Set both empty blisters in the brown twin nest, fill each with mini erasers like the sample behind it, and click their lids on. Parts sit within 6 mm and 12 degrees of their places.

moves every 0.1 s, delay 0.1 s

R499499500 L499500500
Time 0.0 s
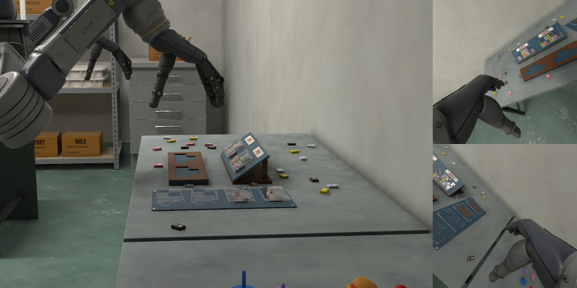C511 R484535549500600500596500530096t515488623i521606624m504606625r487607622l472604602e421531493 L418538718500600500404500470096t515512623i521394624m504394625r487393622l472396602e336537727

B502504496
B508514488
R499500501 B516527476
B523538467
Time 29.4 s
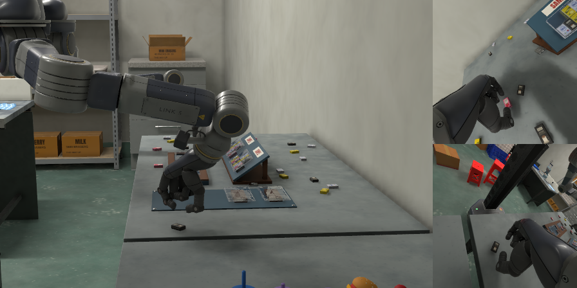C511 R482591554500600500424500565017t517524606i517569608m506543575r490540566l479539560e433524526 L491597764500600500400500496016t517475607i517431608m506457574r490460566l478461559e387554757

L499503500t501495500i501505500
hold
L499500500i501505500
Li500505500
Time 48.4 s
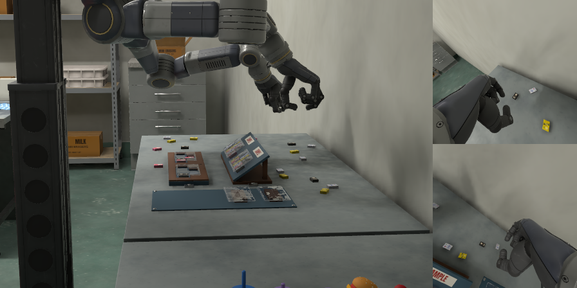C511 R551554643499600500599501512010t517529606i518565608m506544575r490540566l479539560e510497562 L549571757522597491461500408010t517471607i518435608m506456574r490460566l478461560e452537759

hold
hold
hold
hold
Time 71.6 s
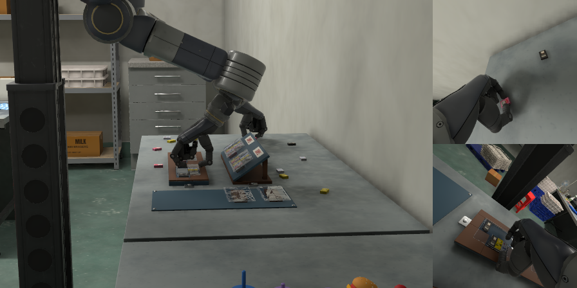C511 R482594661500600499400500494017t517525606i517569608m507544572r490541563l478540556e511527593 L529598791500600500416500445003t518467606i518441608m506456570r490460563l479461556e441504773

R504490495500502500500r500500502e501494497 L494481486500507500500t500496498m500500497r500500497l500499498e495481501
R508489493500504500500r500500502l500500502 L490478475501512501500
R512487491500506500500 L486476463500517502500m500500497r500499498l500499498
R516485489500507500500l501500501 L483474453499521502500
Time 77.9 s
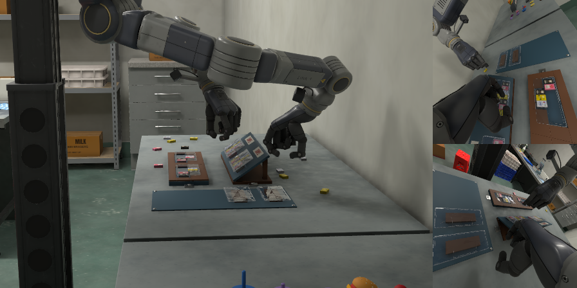C511 R540580627500600500421500561017t517525606i517569608m507544574r490540566l479539560e507518564 L502576669497600499439499579010t517472606i518435608m506457574r490460566l478461559e468507764

L548496538501475499500e491499505
L548500537501475499500
L548503538501475499500
L548507537501475499500e505511496
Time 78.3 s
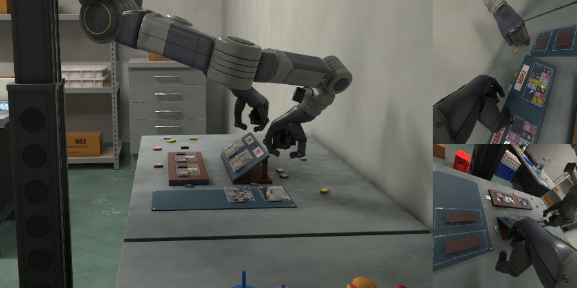C511 R540580627500600500421500561017t517525606i517569608m507544574r490540566l479539560e507518564 L524574686498600499414499550010t517472606i518435608m506457574r490460566l478461559e464507767

L548511536501476499500e510512493
L547517535501476499500e513516490
L544521534501476499500e515518487
L536524528501478499500e515520485
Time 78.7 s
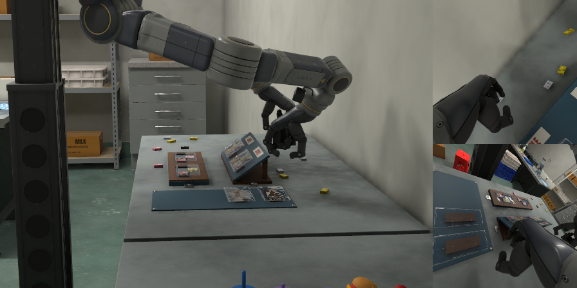C511 R540580627500600500421500561017t517525606i517569608m507544574r490540566l479539560e507518564 L546579703498600499401499514010t517472606i518435608m506457574r490460566l478461559e467512764

L528525521501482498500e514519485
L518521514501487498500
L510516508501491499500
L504508503
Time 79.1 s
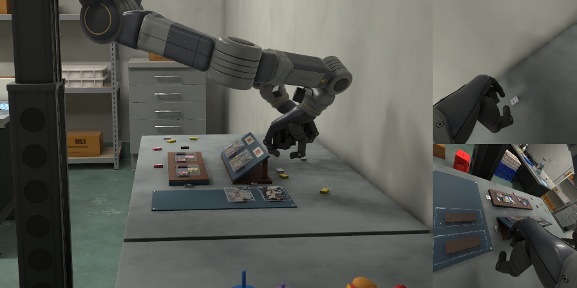C511 R540580627500600500421500561017t517525606i517569608m507544574r490540566l479539560e507518564 L559589714500600500401500486011t517472606i518435608m506457574r490460566l478461559e472520758

R499499500 L501502500
hold
hold
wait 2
L499499499
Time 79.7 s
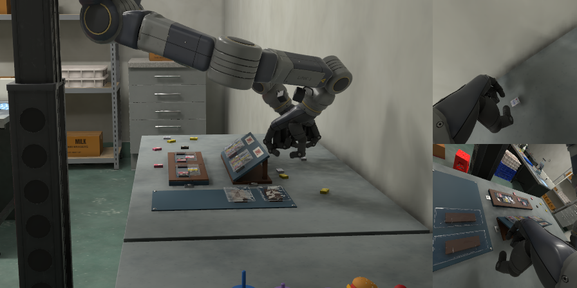C511 R540580627500600500421500561017t517525606i517569608m507544574r490540566l479539560e507518564 L561591714500600500402500483011t517472606i518435608m506457574r490460566l478461559e473521757

hold
L499499499
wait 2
L500506494
L501514489
L501515491
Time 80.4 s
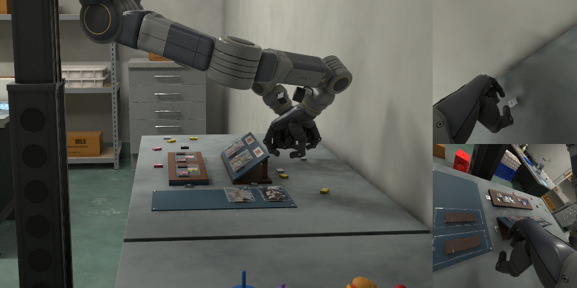C511 R540580627500600500421500561017t517525606i517569608m507544574r490540566l479539560e507518564 L561594712500600500402500483011t517472606i518435608m506457574r490460566l478461559e474522756

L500512496
L499508499
L499505499t500496500i500505500e502500498
L499502500t500495500
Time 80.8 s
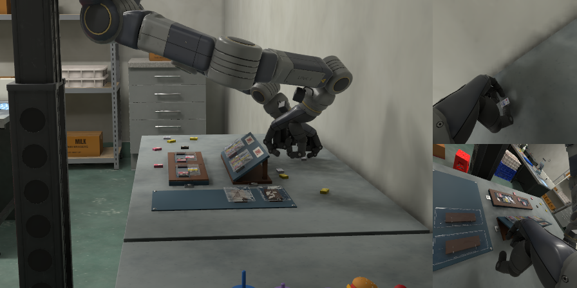C511 R540580627500600500421500561017t517525606i517569608m507544574r490540566l479539560e507518564 L561599711500600500402500483010t517472606i518435608m506457574r490460566l478461559e475526754

Li500505500
Lt500497500i500505500
hold
Lt500502500i500502499
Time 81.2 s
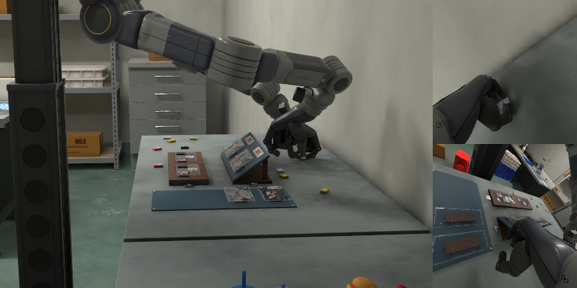C511 R540580627500600500421500561017t517525606i517569608m507544574r490540566l479539560e507518564 L561599711500600500402500483004t517467607i518440609m506457574r490460566l478461559e475525754

Lt501499498i501503497m500500498r500499498l501500498
Lt501498498i501503497m500500497r500500497
L499498499t501495498i501504498m500500497l501499497
L499493499m500500497r500500497
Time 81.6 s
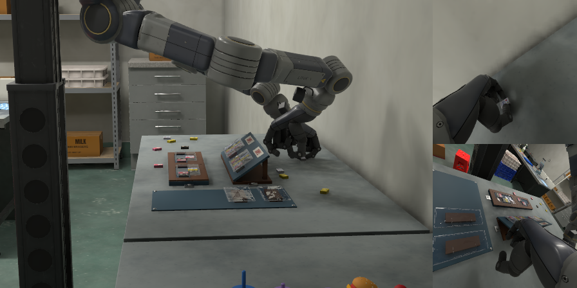C511 R540580627500600500421500561017t517525606i517569608m507544574r490540566l479539560e507518564 L561599711500600500402500483004t518468606i518441608m507456572r490460564l479461558e475526754

L498487500t500497498m500500497r500500497l500500498
L493482499500505501500m500500497l500500498
L485477498500512502500m500500497r500500497l500500498
L474471496500518502500e486474520
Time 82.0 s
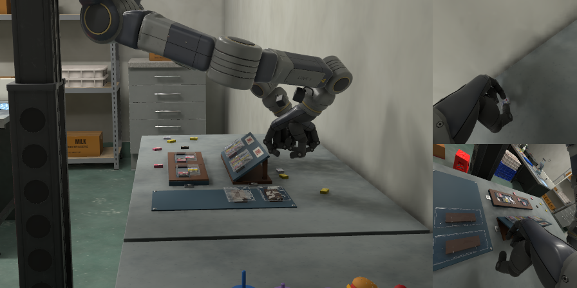C511 R540580627500600500421500561017t517525606i517569608m507544574r490540566l479539560e507518564 L559593710499600500401499488003t518467606i519441608m507456568r490460561l479460555e474523755

L463467494499522502500m500500497r500499498l500499498e479468524
L452468492499526503500
L444473491499529504500
L440479490498530505500m500499499r500499499
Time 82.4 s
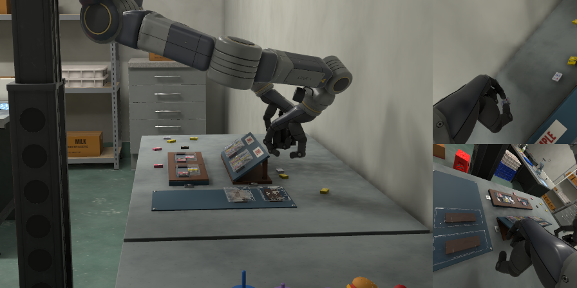C511 R540580627500600500421500561017t517525606i517569608m507544574r490540566l479539560e507518564 L542579708496600501403496524003t518467606i519441608m507456565r490459559l478459553e464511766

L438485489498530505500e466477515
L437491489498530504500e466486511
L437496489497530505500e466494509
L437502489496530505500e469503505
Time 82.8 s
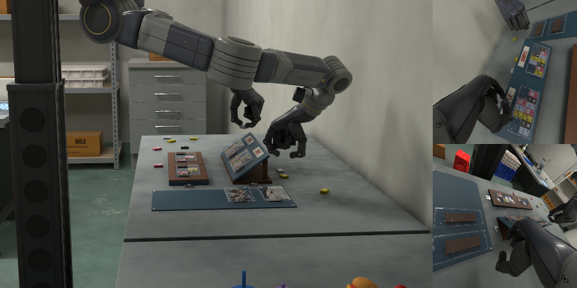C511 R540580627500600500421500561017t517525606i517569608m507544574r490540566l479539560e507518564 L514574703490600501424492564004t518467606i519441608m507455564r490458558l478459553e448501772

L437508489496529505500e470511503
L438515489496529505500e475515501
L441521490496529504500e482514499
L451525492496526504500
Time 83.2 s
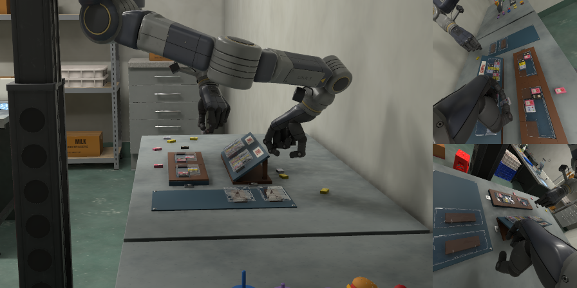C511 R540580627500600500421500561017t517525606i517569608m507544574r490540566l479539560e507518564 L487579698485599502460492591004t518467606i519441608m507455564r490458558l478459553e434504774

L463526493496522504500
L475523495497516503500
L485517497498510502500
L493509499499505501500
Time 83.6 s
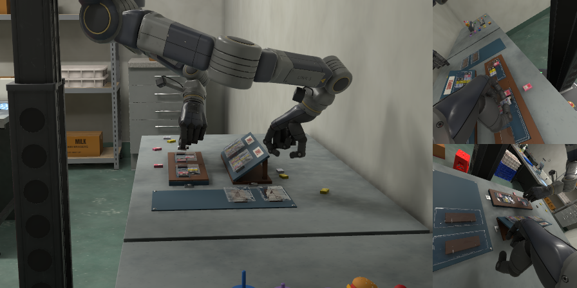C511 R540580627500600500421500561017t517525606i517569608m507544574r490540566l479539560e507518564 L472589696481598501489496599004t518467606i519441608m507455564r490458558l478459553e431511773

hold
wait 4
L500500500
hold
hold
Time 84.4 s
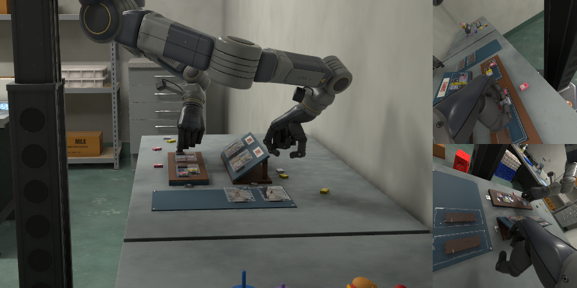C511 R540580627500600500421500561017t517525606i517569608m507544574r490540566l479539560e507518564 L471591696480598501491497600004t518467606i519441608m507455564r490458558l478459553e432513773

hold
L500505500501498500500
L500509500501496500500
L500507499
L500503499500499500500
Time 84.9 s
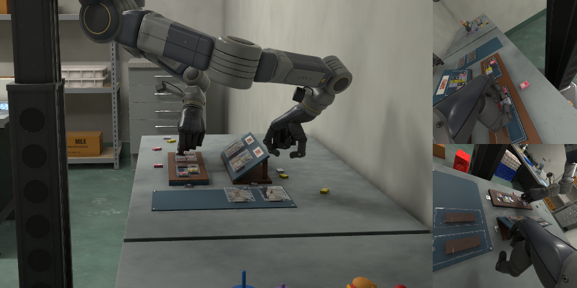C511 R540580627500600500421500561017t517525606i517569608m507544574r490540566l479539560e507518564 L472593696480598502488496599004t518467606i519441608m507455564r490458558l478459553e432514772

L501501499500499499500
L502501499500499497500
L500502499499500491500
L498502498498500485500i500504499r500499499e475499499
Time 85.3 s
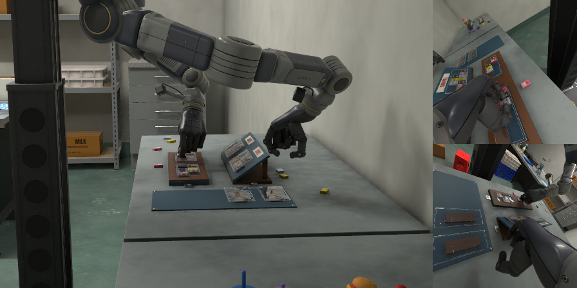C511 R540580627500600500421500561017t517525606i517569608m507544574r490540566l479539560e507518564 L473594696482598501487496599004t518467606i519441608m507455564r490458558l478459553e431515772

L498500498499500489500t499499500i500501500r500500499
Lt500501500i500499500r500501500
L499500499t500503500i500498499r500501501
Lt500505501i500496499
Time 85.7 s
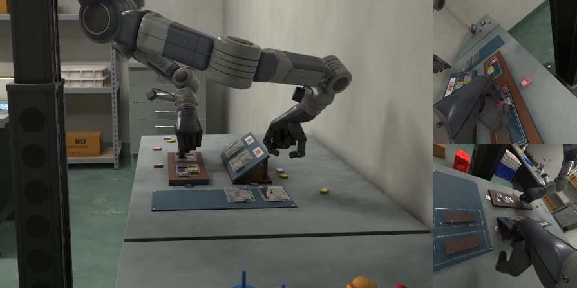C511 R540580627500600500421500561017t517525606i517569608m507544574r490540566l479539560e507518564 L473594695496600500487500599004t518467607i518441609m507455564r490458558l478459553e424514772

Lt500503500i500494500m500501504r500500502l500501502
Li499496500m500500506l500501504
Lm500501507r500499504
Lm500500506r500500504l500500503
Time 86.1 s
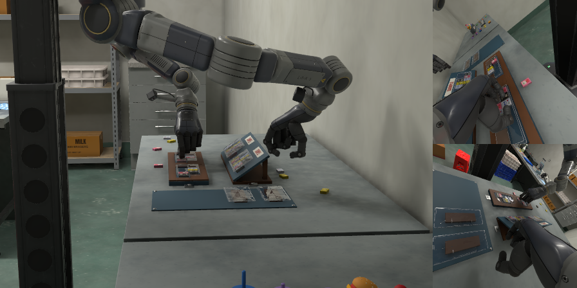C511 R540580627500600500421500561017t517525606i517569608m507544574r490540566l479539560e507518564 L473595695496600500487500599010t518471607i518435608m507456568r490459560l478460554e424514772

L499495500t499500500
R499499501500501500500 L499491501500501500500t499504500i500496500l500500502
R500496509500504500500 L496490507500505500500r500500502
R501493519500509500500e504497506 L493491516500510499500m500500501l501500501
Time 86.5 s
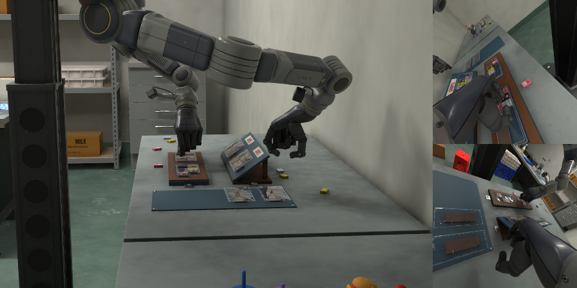C511 R540580627500600500421500562017t517525606i517569608m507544574r490540566l479539560e507518564 L473593695496600500487500599011t517472606i517434608m507456573r490459563l478460557e424513772

R501494530500514500500e505497509 L488491526499516499500r500500502
R502497539500517500500e505501513 L484492535499522499500r500501501l501501501
R503502546500520500500e505505517 L481493543499527499500r500501501
R503507550500522499500e505507520 L478495549500530499500
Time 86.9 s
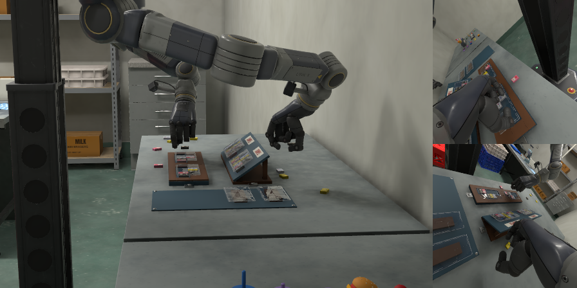C511 R541578640499600500435500576017t517525606i517569608m507544574r490540566l479539560e509517568 L468589706497600500511501599016t517475606i517431608m507456574r490459565l479460559e418507772

R503512550501522499500e504508521 L476498554500533499500
R503516547501522499500e504509522 L475502556500535499500
R502520539500520499500e502509520 L478505550500532499500
R501520531501517500500e501509517 L481507542501527500500
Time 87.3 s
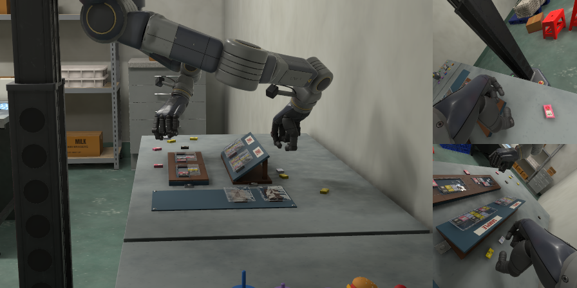C511 R542583662500600499464500593017t517525606i517569608m507544574r490540566l479539560e511520577 L458588730499600499557501582016t517475606i517431608m507456574r490460566l479461559e415499772

R501518519501512499500 L486507530501520500500
R501514510500508499500 L491507519501513500500
R500507504 L495504509501507500500
hold
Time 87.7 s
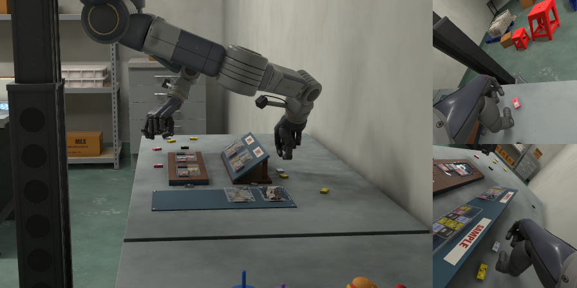C511 R543591672499600499483500599017t517525606i517569608m507544574r490540566l479539560e511523583 L451591744500600499579501561016t517475606i517431608m507456574r490460566l479461559e415497772

hold
hold
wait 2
R499499498
hold
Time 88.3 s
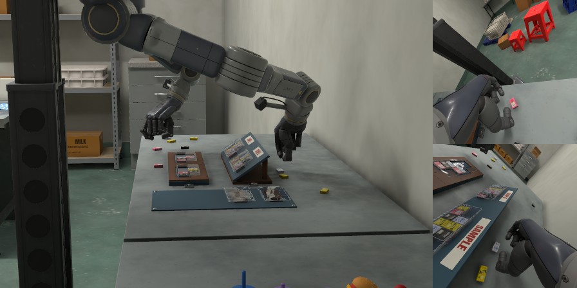C511 R543591672500600500483500599017t517525606i517569608m507544574r490540566l479539560e511524583 L451591745500600500581500559016t517475606i517431608m507456574r490460566l479461559e416497773

hold
hold
L497507501500498500500
L495514502500497500500
L496515502501498500500
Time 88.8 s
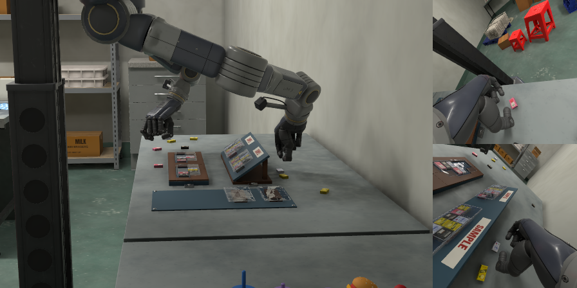C511 R543591672500600500483500599017t517525606i517569608m507544574r490540566l479539560e511524583 L451593745500600500580501560016t517475606i517431608m507456574r490460566l479461559e415498772

L498513501501499500500
L499508500
L499504499t500496500i500505500
L499502499t500495500
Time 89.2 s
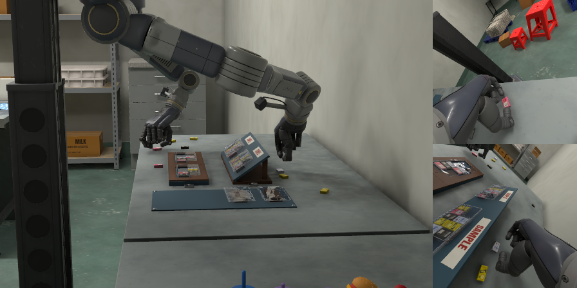C511 R543591672500600500483500599017t517525606i517569608m507544574r490540566l479539560e511524583 L450598746499600500578500562016t517475606i517431608m507456574r490460566l479461559e415502772

Li500505500
Li500505500
Lt500502499i500502499
Lt500499499i501504498m500500498r500500498l500500498
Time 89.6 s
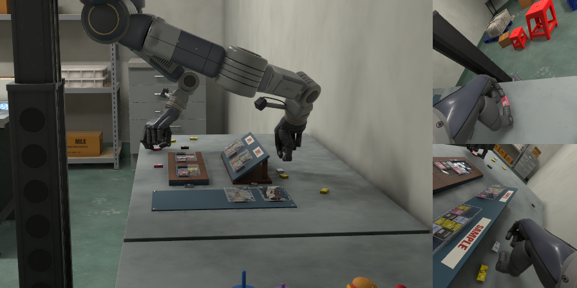C511 R543591672500600500483500599017t517525606i517569608m507544574r490540566l479539560e511524583 L450599746499600500579500562010t517472607i517435608m507456574r490460566l479461559e416502772

L499498499m500500497r500500497
L499493499t501495499i501504499m500500497l501500497
L500488498m500500497r500500497
L504485490500504501500m500500497r500500497l501499497e510490503
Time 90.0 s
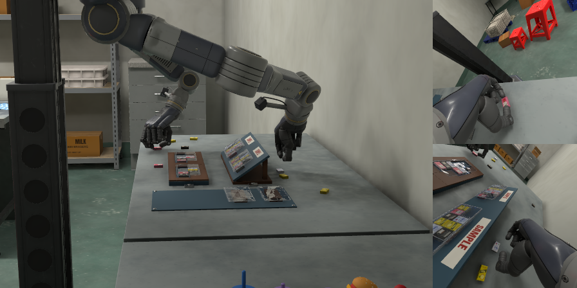C511 R543591672500600500483500599017t517525606i517569608m507544574r490540566l479539560e511524583 L450598746500600500579500562010t517472607i518436608m507456572r490460563l479461557e415501772

L508483479501508502500t500496498m500500497
L514483468501512503500m500500497r500500497l500500498
R500499499501501500500 L517485461501514504500m500500497l500500498
L518490459501514505500
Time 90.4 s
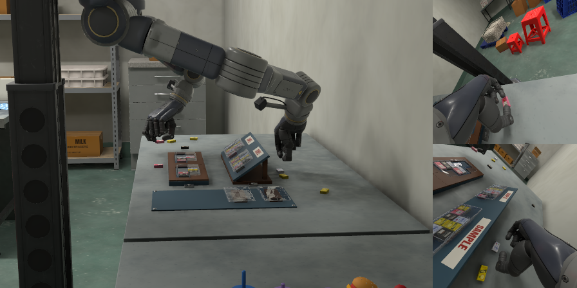C511 R543591672500600500483500599017t517525606i517569608m507544574r490540566l479539560e511524583 L454591738497600501585502552010t518472607i518436609m507456568r491460560l479460554e423499774

R499499499500500500500 L518493459500514504500m500499497r499499499l500499499e557514495
R499499499 L517495461500513504500e558512490
L515498463500512504500
L515501464500512504500r500499499l500499499
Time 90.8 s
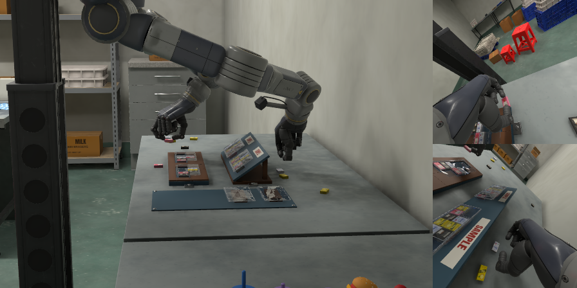C511 R543591672500600500484500599017t517525606i517569608m507544574r490540566l479539560e511524583 L462587720490599504594508533010t518472607i518436609m507455565r490460559l479460553e448504772

L515502465500512503500
L513504470499510503500
L510505476499508503500e532512478
L507505482499506502500e524507482
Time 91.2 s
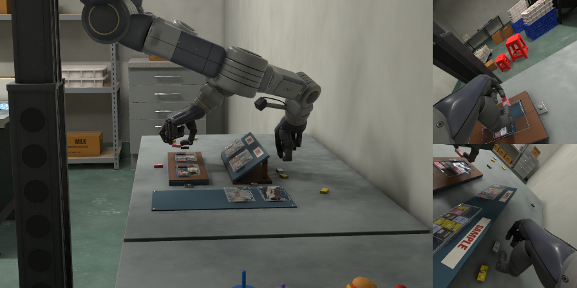C511 R543591672500600500484500599017t517525606i517569608m507544574r490540566l479539560e511524583 L469589705485599506598514516011t518472607i518436609m507455564r490459558l478459552e469512763

L504505488500504501500
L501503494500502500500
hold
hold
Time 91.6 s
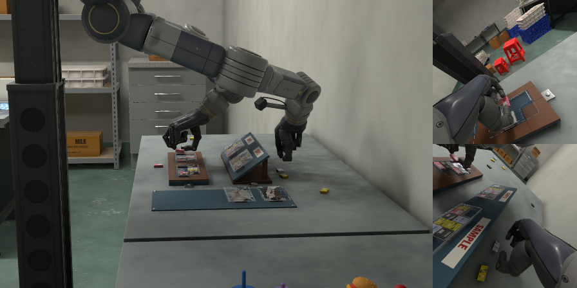C511 R543591672500600500484500599017t517525606i517569608m507544574r490540566l479539560e511524583 L471591700483598507598516509011t518472607i518436609m507455564r490459558l478459552e476515757

hold
hold
R497504499500499500500 L500504499
R494510499500498500500 L501508499500501500500
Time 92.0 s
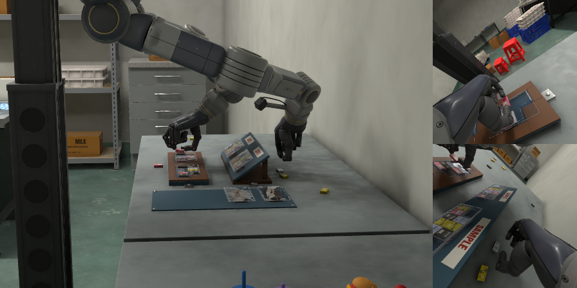C511 R543591672500600500484500599017t517525606i517569608m507544574r490540566l479539560e511524583 L471591700484598506598516509011t518472607i518436609m507455564r490459558l478459552e476515757

R493512500500498500500 L500507499
R495511500500498499500 L500504499
R497509499 L501501499500500499500
R498508499 L502500499500500497500
